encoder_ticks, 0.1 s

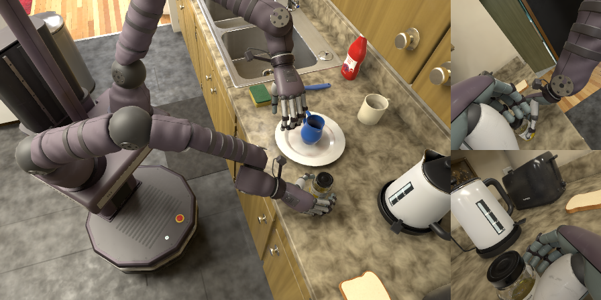R joints -30 65 -6 74 27 -22 39, 795 177 43, 41 79 -45, 89 -46 0, 70, tips 14 -1 139, 21 84 140, 4 84 141, -13 85 136, -27 88 121. L joints 3 13 -2 92 30 49 -73, 604 240 204, 12 -20 -97, -66 72 -23, 70, tips 15 0 139, 21 -84 141, 4 -84 140, -13 -85 136, -28 -87 121. Torso joints 533. Camera 755 -342 880, -29 49 -82, 88 48 -2
1706,2790,1981,2889,2350,1797,2488,70,14,-1,139,21,84,140,4,84,141,-13,85,136,-27,88,121,2088,2199,2027,3091,2394,2608,1223,70,15,0,139,21,-84,141,4,-84,140,-13,-85,136,-28,-87,121,533

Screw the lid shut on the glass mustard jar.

1706,2790,1981,2889,2350,1798,2488,71,15,-1,139,21,84,140,4,85,140,-13,85,136,-27,88,121,2087,2199,2028,3091,2394,2607,1223,70,15,0,139,21,-84,141,4,-85,140,-13,-85,136,-28,-88,121,533
